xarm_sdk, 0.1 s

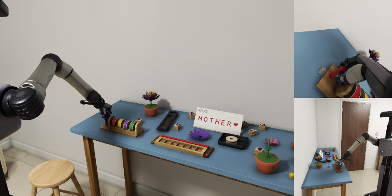R 616 -162 63, 7 2 -100, 98 -18 6, 6, tips 11 31 104, 20 52 105, 4 47 104, -8 37 47. Base. Camera -696 -956 740, 87 35 -35, 36 -93 -5
arm.set_servo_cartesian([615.8, -161.6, 63.3, 176.4, -2.1, 79.5])
arm.set_gripper_position(61)
arm.move_thumb(10.9, 31.3, 103.6)
arm.move_index(20.4, 52.0, 104.9)
arm.move_middle(4.5, 47.2, 104.0)
arm.move_ring(-8.4, 36.8, 46.8)
base.move(0.0, 0.0, 0.0)

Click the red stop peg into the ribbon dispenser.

arm.set_servo_cartesian([613.5, -162.6, 59.7, 177.0, -2.1, 79.3])
arm.set_gripper_position(0)
arm.move_thumb(14.4, 47.6, 97.1)
arm.move_index(17.9, 39.3, 100.0)
arm.move_middle(4.5, 41.4, 101.8)
arm.move_ring(-8.4, 36.8, 46.7)
base.move(-0.1, 0.0, 0.0)
